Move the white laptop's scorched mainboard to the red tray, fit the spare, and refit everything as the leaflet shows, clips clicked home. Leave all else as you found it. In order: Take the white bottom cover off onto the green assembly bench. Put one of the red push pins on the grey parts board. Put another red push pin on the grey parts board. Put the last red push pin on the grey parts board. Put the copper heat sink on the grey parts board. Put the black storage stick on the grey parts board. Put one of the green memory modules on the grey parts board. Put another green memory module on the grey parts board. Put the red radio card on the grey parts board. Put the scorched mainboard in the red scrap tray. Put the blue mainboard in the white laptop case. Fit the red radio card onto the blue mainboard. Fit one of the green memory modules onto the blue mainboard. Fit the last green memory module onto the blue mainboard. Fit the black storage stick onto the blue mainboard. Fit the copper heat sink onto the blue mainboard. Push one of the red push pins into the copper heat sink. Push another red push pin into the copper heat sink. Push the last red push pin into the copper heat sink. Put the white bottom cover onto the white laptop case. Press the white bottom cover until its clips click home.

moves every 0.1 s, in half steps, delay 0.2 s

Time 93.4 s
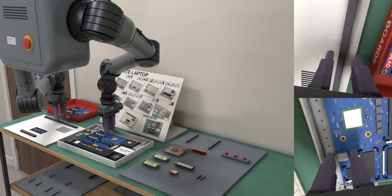C517 R459656634499600500438500422026e504557584 L391657682499600500565500576032e385606595

R562482417e587468456
R562496414e582478445
R563500412e574488435
R565500412e571492426
R566500414e565490424
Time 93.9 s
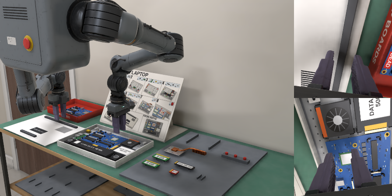C517 R471650617500600500438500422029e526551572 L391657682499600500565500576032e385606595

R564502414e562488419
R564502414
R564500414
R564500414e544492394
R564500414500502500500e537490387
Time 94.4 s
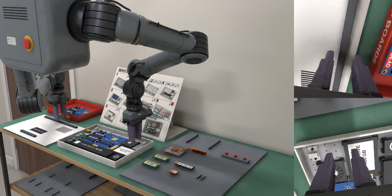C517 R489650593499600500438500422029e544548550 L391657682499600500565500576032e385606595

R563502412e531480388
R565502412
R566500414
R564502414
R560510419
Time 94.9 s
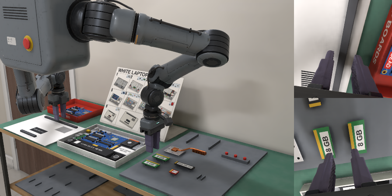C517 R507650568499600500437500422029e553543519 L391657682499600500565500576032e385606595

R553518425
R542522444
R527520464
R514512483e497494488
R504504496500500498500
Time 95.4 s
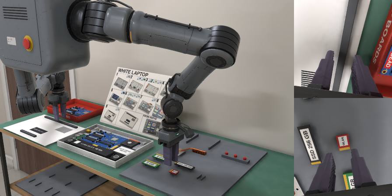C517 R524653545499600500437500422029e552538492 L391657682499600500565500576032e385606595

hold
hold
R500510500
R500522500
R498522500
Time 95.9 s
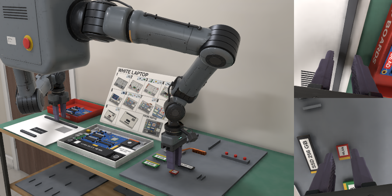C517 R525655543500600500437500422029e551537490 L391657682499600500565500576032e385606595

R500516500
R500512498
R500508498
hold
hold
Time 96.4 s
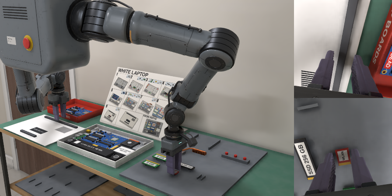C517 R525659543500600500437500422029e551540492 L391657682499600500565500576032e385606595

R500500502500500500471
hold
hold
hold
hold
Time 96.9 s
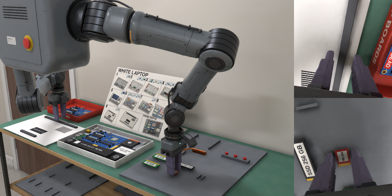C517 R525660543500600500437500422029e551540493 L391657682499600500565500576032e385606595

hold
hold
R500494500
R500488500
R500478500
R498470502
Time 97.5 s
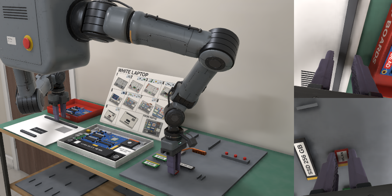C517 R525659543500600500437500422021e551540492 L391657682499600500565500576032e385606595

R485468515
R467472533
R449478553e511512571
R433482568e513516600
R429490574
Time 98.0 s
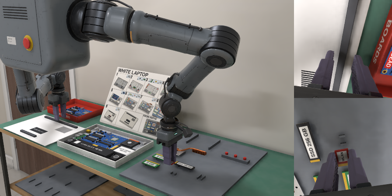C517 R520651548500600500437500422021e552538494 L391657682499600500565500576032e385606595

R427498575
R425502575
R424500577
R428500578e467524615
R430500578
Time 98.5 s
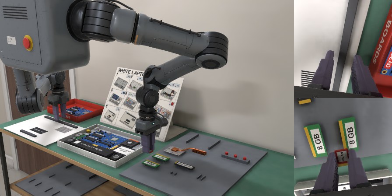C517 R502650566500600500437500422021e552546523 L391657682499600500565500576032e385606595

R432498580
R432500582
R436500584
R438500585e440506585
R440500585
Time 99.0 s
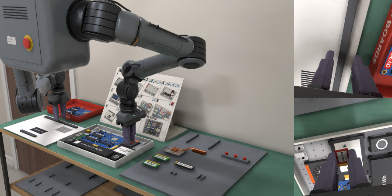C517 R481650591500600500437500422021e540552552 L391657682499600500565500576032e385606595

R442498587e432490580
R441498589e428480580
R441500589e423486569
R442500587
R442502587
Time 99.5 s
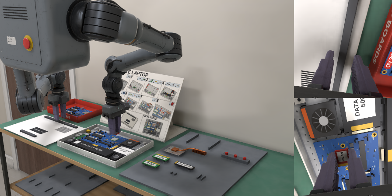C517 R465650615500600500437500422021e522551575 L391657682499600500565500576032e385606595

R446510581
R451516574
R465518553
R479516534
R491510515
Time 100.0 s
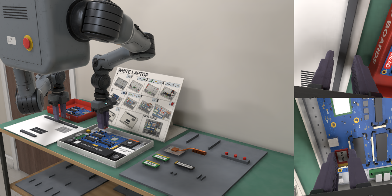C517 R452652635500600499437500422021e498552588 L391657682499600500565500576032e385606595

hold
hold
hold
R500510502
R500522502500498502500
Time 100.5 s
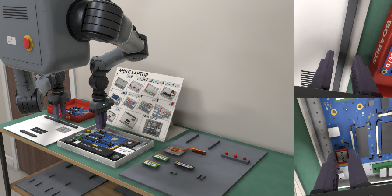C517 R448654640500600500437500422021e492553590 L391657682499600500565500576032e385606595

R500522500
R500516500500500500500
R500514500
R500512500
R500506500
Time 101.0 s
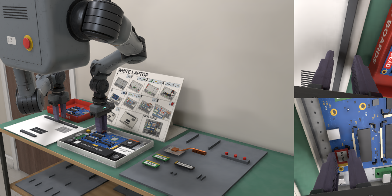C517 R448659640500600500438500422021e490555590 L391657682499600500565500576032e385606595

hold
hold
R500500500
hold
hold
hold
R500500500500500500510
R500500500500500500506
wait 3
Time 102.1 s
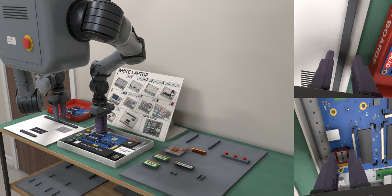C517 R448659640500600500438500422021e489556589 L391657682499600500565500576032e385606595

hold
R500496500
R500486500
R505476494500500500515
R516470481
R530470461
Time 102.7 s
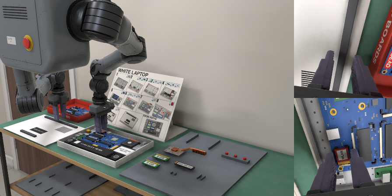C517 R448657640500600500438500422027e490555590 L391657682499600500565500576032e385606595

R544470438
R553476425
R558488417
R558498415e583494450
R560502413
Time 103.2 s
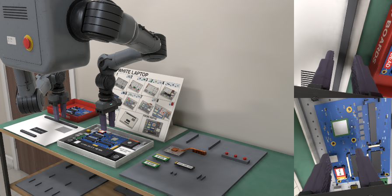C517 R457650627500600500438500422042e509553583 L391657682499600500565500576032e385606595

R560502413
R560500413498502500500
R558500415
R560502415e563488428
R560502413e560484423
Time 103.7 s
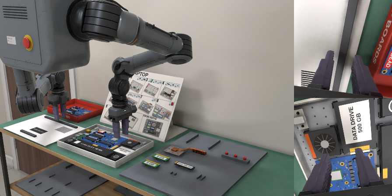C517 R474650604500600500437500422042e530552567 L391657682499600500565500576032e385606595

R560500413e556484415
R560500413e551484406
R560502415e543484402
R560506417e536484399
R554516423e527488402
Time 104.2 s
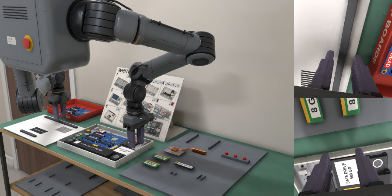C517 R492650577500600500437500422042e546548544 L391657682499600500565500576032e385606595

R544522434e516492417
R532522455
R521516474
hold
hold
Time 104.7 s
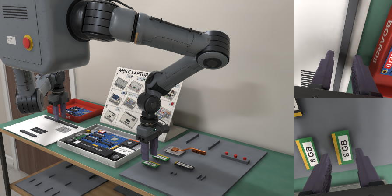C517 R503654561500600500437500422042e553545520 L391657682499600500565500576032e385606595

hold
R500500500
hold
R500510500
R500520500
R498522500
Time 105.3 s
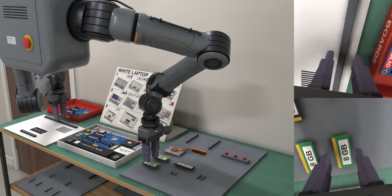C517 R505655559500600500437500422042e553545518 L391657682499600500565500576032e385606595

R498520500500502500500
R500514500
R500508500
R500504500
hold
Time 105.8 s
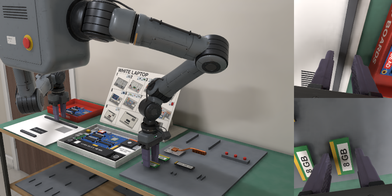C517 R504660559500600499437499423042e552548519 L391657682499600500565500576032e385606595

hold
R502500500500500500460
R502500500500500500460
R500500500500500500460
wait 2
R500500500500500500467
hold
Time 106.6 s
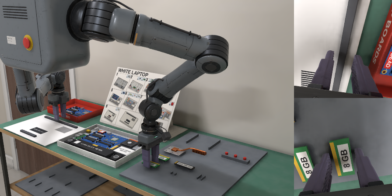C517 R504660559500600499437499423033e552548519 L391657682499600500565500576032e385606595

hold
R500496500
R500492500
R500484500
R500476500
R495470508
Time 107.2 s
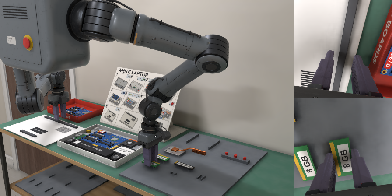C517 R504659559500600500437499423029e552548519 L391657682499600500565500576032e385606595

R482468524
R463472547e494498566
R448478565e483506595
R436484578e470514610
R430492584500498500500e457520612
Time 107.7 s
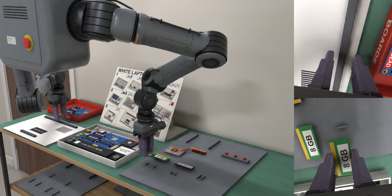C517 R499651566500600500437500423029e552546525 L391657682499600500565500576032e385606595

R426498581e450522606
R423500575e440522599
R419500573e435520592
R417500570e430518584
R415500568e424514579
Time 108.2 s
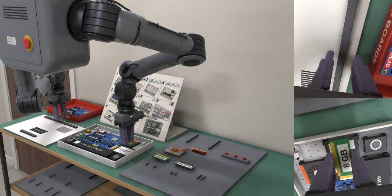C517 R481650586500600499437499422029e540551554 L391657682499600500565500576032e385606595

R415500566e420494583
R415500566e416488580
R417498568e413498566
R417502566e411508552
R422512563e410510542
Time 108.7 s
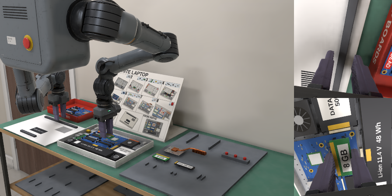C517 R456650607500600499437499422029e519552577 L391657682499600500565500576032e385606595

R433520554502498500500
R454520538
R474514520
R489506509
hold
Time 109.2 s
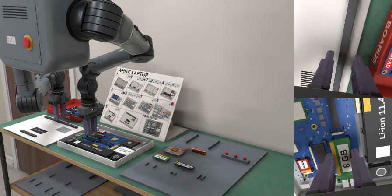C517 R438654622500600500438500422029e497554588 L391657682499600500565500576032e385606595

hold
R500512498
R500522498498500500500
R500520498
R500516500
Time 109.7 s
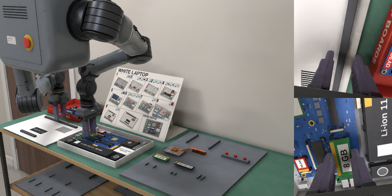C517 R438656622500600500438500422029e495555588 L391657682499600500565500576032e385606595

R502514500
R500512500
hold
hold
hold
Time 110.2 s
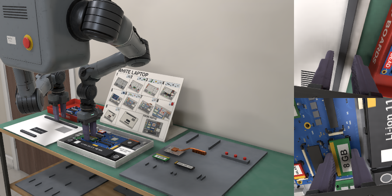C517 R438660622500600499438499422029e493558587 L391657682499600500565500576032e385606595

R502500500500500498510
R502500500500500498506
hold
hold
hold
hold
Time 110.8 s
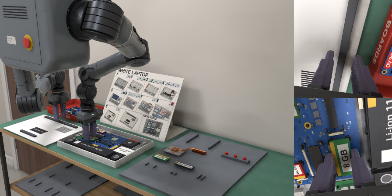C517 R438660622501600499438500422029e493558587 L391657682499600500565500576032e385606595

R498498500
R498488500
R502476498500500500503
R517470490
R534468479
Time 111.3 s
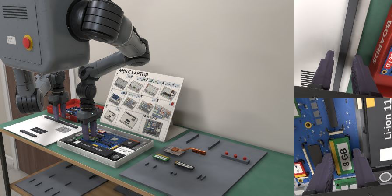C517 R438658622501600499438500422035e493557588 L391657682499600500565500576032e385606595

R556470465500502500500
R573474453e585478472
R583484448e590478462
R585494446e587486452
R588500442e584490444
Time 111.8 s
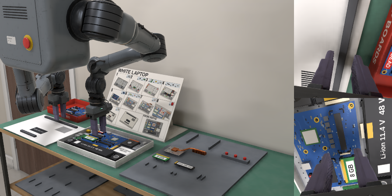C517 R451650613501600500437500422038e508553584 L391657682499600500565500576032e385606595

R588502444e580486439
R586500444e576484435
R586500444e573482429
R588500444500502500500e567480424
R588500444e562478419
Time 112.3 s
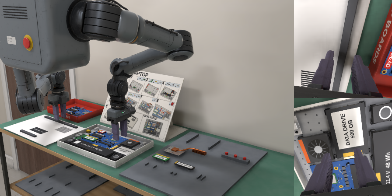C517 R475650597500600500437500422038e531549568 L391657682499600500565500576032e385606595

R588502444e558476415
R588500444
R586502444
R585504446
R581512447
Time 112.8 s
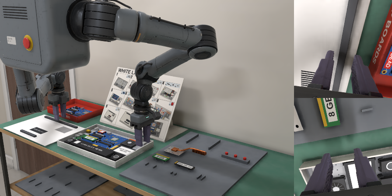C517 R499650582500600500437500423038e548543545 L391657682499600500565500576032e385606595

R571518454e517488429
R551520467e509494453
R532518479500502500500e505498470
R515510489
hold
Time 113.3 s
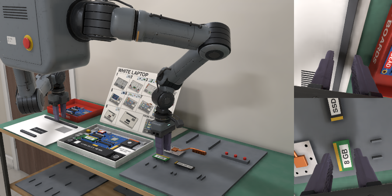C517 R518654570500600500436500423038e554539524 L391657682499600500565500576032e385606595

hold
hold
R500512500
R500524500
R498524500
R498516502
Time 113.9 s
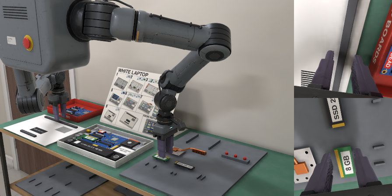C517 R519656569500600500436500423038e554540522 L391657682499600500565500576032e385606595

R500512500
R500508500
hold
hold
R502500500500500502462
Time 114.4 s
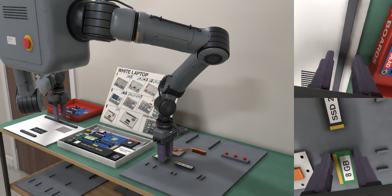C517 R519660569500600500436500423038e553542523 L391657682499600500565500576032e385606595

hold
R500500500500500500500
hold
hold
hold
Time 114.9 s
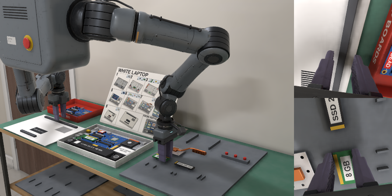C517 R519660569500600500436500423030e553542523 L391657682499600500565500576032e385606595

R500498500
R500494500
R500488500
R502478500
R498470502
R477468508
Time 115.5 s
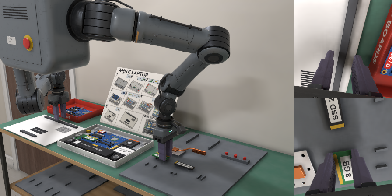C517 R519659569500600500436500423029e553542523 L391657682499600500565500576032e385606595

R452472518e497494536
R425478529e488504565
R408484536e478516582
R400490541500498500500e467526593
R401498547e459528599
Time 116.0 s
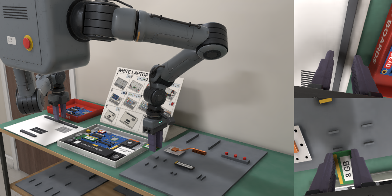C517 R507650574500600500436500423029e553540529 L391657682499600500565500576032e385606595

R408500560
R415500570
R422500579
R426500581500498500500
R428500582e428508580
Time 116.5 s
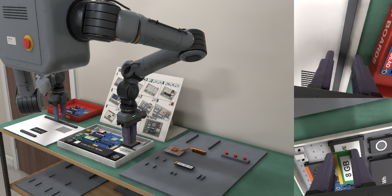C517 R484650588500600500437500423029e541547556 L391657682499600500565500576032e385606595

R426498581e425504575
R428498584e421506567
R428502582e418508559
R433510576e415510550
R437518570e418512540
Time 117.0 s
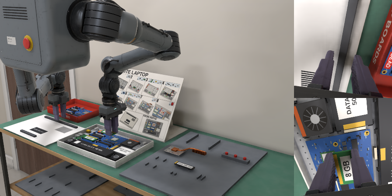C517 R461650613500600499437499422029e520550577 L391657682499600500565500576032e385606595

R453518552502498500500
R471516531
R489510515
hold
hold
